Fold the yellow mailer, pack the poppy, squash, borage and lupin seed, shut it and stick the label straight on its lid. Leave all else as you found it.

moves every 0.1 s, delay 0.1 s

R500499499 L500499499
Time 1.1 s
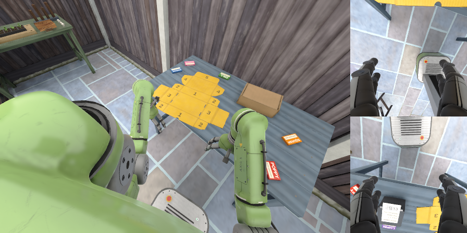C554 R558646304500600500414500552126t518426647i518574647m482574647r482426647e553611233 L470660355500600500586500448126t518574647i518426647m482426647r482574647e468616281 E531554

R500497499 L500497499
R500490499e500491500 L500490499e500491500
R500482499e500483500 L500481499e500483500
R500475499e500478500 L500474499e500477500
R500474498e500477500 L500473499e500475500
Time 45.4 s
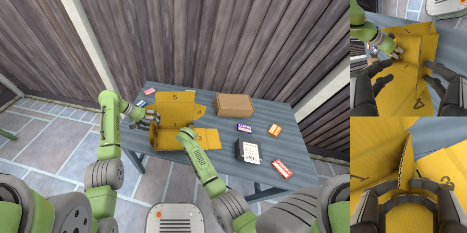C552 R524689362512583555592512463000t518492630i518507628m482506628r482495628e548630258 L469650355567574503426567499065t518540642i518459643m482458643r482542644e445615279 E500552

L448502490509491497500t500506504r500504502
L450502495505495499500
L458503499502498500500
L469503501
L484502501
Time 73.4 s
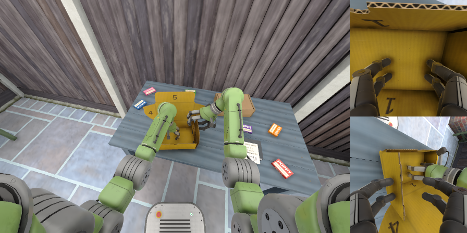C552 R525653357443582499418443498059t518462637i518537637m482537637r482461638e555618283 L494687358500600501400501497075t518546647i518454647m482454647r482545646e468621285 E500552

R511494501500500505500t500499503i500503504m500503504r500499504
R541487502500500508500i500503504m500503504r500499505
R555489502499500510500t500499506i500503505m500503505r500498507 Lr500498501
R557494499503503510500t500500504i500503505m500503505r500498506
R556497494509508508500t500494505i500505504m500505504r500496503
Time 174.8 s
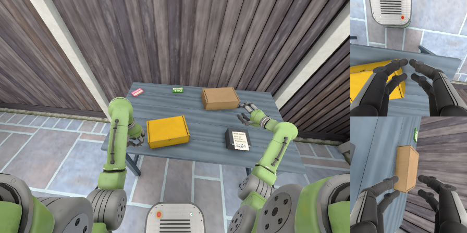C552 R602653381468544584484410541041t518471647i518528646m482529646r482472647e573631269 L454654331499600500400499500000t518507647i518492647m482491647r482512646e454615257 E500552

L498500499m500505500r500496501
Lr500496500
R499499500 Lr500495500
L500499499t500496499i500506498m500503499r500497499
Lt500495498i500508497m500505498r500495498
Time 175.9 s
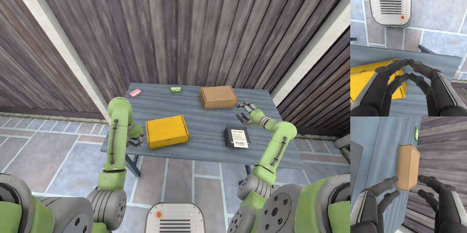C552 R600653381468544584484410541041t518471647i518528646m482529646r482472647e569631266 L452654330499600500400499500000t518506647i518493647m482495647r482508647e450615256 E500552

Li500506497 B485557442
B484563437
R500500500 B484566433
Lt500496498 B484565433
B485562435
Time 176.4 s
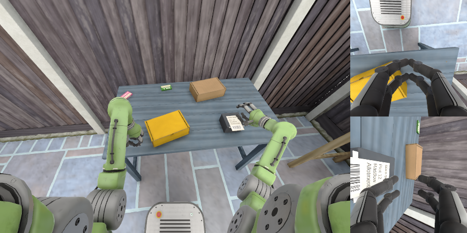C552 R602652381468544584484410541041t518471647i518528646m482529646r482472647e571631267 L454654331499600500400499500000t518505647i518493647m482495647r482508647e452615258 E500552

B485558441
Lm500506497 B487551448
Lt500497498 B489541458
B492530469
B495517482
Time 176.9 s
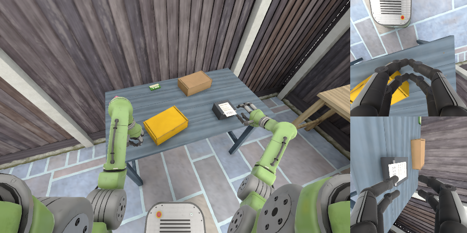C552 R602652381468544584484410541041t518471647i518528646m482529646r482472647e574631269 L455654331500600500400500500000t518506647i518493647m482496647r482508647e455615258 E500552

Lm500505498
hold
Li500505498
Lt500497498r500496498
hold
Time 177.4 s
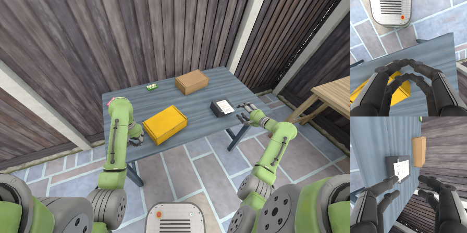C552 R601653381468544584484410541041t518471647i518528646m482529646r482472647e572631268 L453654331499600500400499500000t518506647i518494647m482496647r482508647e453615257 E500552

Lm500504497
hold
Lm500504498
Lr500496498
hold
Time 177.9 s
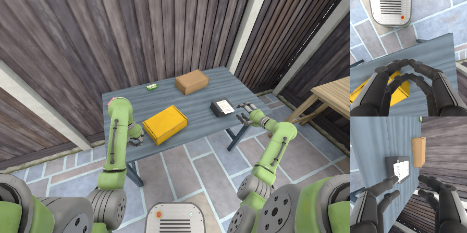C552 R602653381468544584484410541041t518471647i518528646m482529646r482472647e573631269 L454654331500600500400500500000t518506646i518494647m482495646r482508646e455615257 E500552

R500500499t500502500i500499500m500499500r500502500 Lt500497498
R498514504502500501500t500505500i500495500m500495500r500505500 Li500504498
R496533510505500502500
R494544516507500503500t500502500i500498500m500498500r500503500 Lt500497499
R494543519507500502500t500506498i500491498m500491498r500510497 Lm500504498
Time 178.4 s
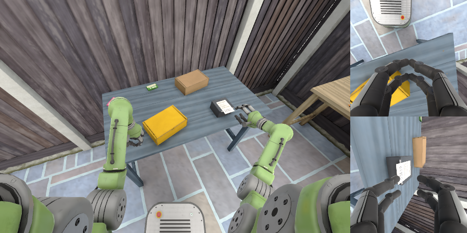C552 R601661384467540585486408537032t518476647i518524646m482525646r482476647e574633271 L454654331499600500400499500000t518507646i518494647m482495646r482508646e454615258 E500552

R493534519504500501500t500503500i500497500m500497500r500503500
R493521517t500504499i500495499m500495499r500505499
R493509515501501500500t500499501i500501501m500501501r500498501
R493502513t500500501i500500501m500499500r500501500 Lt500498498
R494500511500500500500t500505499i500493498m500493498r500507498 Lr500497498
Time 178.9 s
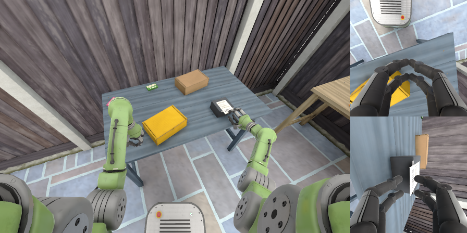C552 R597674393466534588488406532025t518479646i518520646m482521646r482481646e576633278 L454654331499600500400499500000t518507646i518494647m482495646r482508646e454615257 E500552

R495498511t500503500i500497500m500497500r500503500
R496499508t500505500i500496500m500497501r500503501 Lt500497499
Rt500503501i500498502m500498502r500501502
Rt500504501i500497501m500497501r500503501
Rt500505500i500496500m500495500r500505500
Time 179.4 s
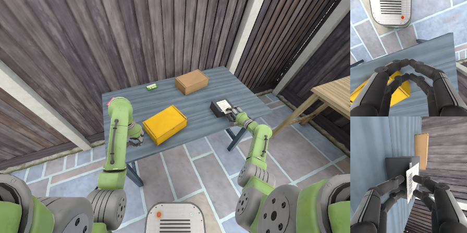C552 R596674398466534587488406532015t518485647i518516647m482516647r482485647e577632280 L454654331499600500400499500000t518507646i518494646m482496646r482509646e454615257 E500552

Rt500505500i500494500m500494500r500506500
Rt500506500m500494500r500505500
Rt500505500i500495500m500495500r500505500
Rt500505500i500494500m500494500r500506500
Rt500504500i500494500m500499500
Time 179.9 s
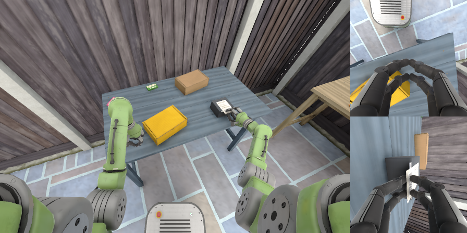C552 R596674398466534587488406532001t518493647i518509647m482509647r482492647e577632280 L454654331499600500400499500000t518507646i518494646m482496646r482509646e454615257 E500552

Rt500506497i500491496m500490496r500509496 Lt500498499
Rt500512493i500482490m500481490r500516490
Rt500517490i500476485m500475486r500522486
R500494497t500516491
R501488495t500515492m500477487r500520489
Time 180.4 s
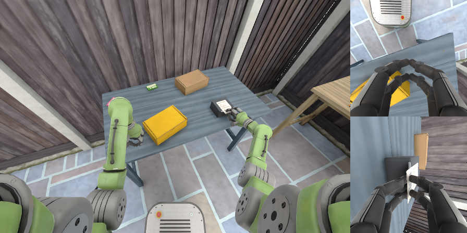C552 R596674398466534588488406532000t518495646i518507646m482507646r482496645e577632280 L454654331499600500400499500000t518507646i518494646m482496646r482509646e454615257 E500552

R501485494
R501482494
R500482497t500513493
R500482498 L500499501
R496475496 L505498518502494492500
